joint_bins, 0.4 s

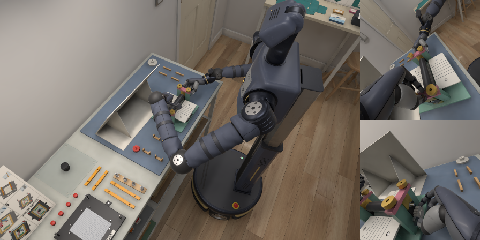R joints -25 30 -10 116 48 -19 42, 406 -154 66, 28 82 -50, 95 -32 1, 13, tips 14 30 123, 14 70 125, 6 45 63, -10 43 56, -22 42 51. L joints 54 34 -66 100 86 -67 -42, 461 38 145, 1 -2 -100, 9 100 -1, 0, tips 15 -35 125, 17 -52 124, 7 -44 74, -10 -40 66, -21 -39 59. Torso joints 827. Base. Camera 234 812 1194, 12 -56 -82, -97 -25 4

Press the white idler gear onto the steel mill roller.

126 106 134 131 108 118 131 0 128 128 128 128 128 128 128 128 128 128 128 128 128 128 128 128 128 128 127 129 128 127 2 128 127 128 128 126 129 128 128 128 128 128 128 128 128 128 128 128 128 128
